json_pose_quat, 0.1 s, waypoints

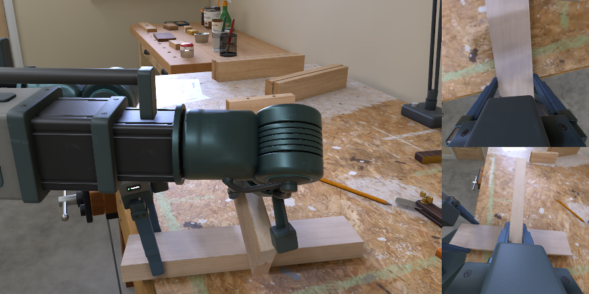R 405 -504 993, 64 46 -62, 59 -81 1, 21. L 329 -396 907, 11 -14 -98, -81 -58 -1, 75. Camera -120 -729 1304, 82 41 -39, 45 -89 0
{"right": {"position": [0.405, -0.504, 0.993], "rotation": [0.131, -0.857, -0.279, -0.413], "gripper": 0.021}, "left": {"position": [0.329, -0.396, 0.907], "rotation": [0.037, 0.886, -0.456, 0.080], "gripper": 0.075}}

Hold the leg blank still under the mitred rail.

{"right": {"position": [0.406, -0.503, 0.970], "rotation": [0.113, -0.882, -0.288, -0.357], "gripper": 0.000}, "left": {"position": [0.329, -0.397, 0.908], "rotation": [0.036, 0.886, -0.456, 0.079], "gripper": 0.060}}
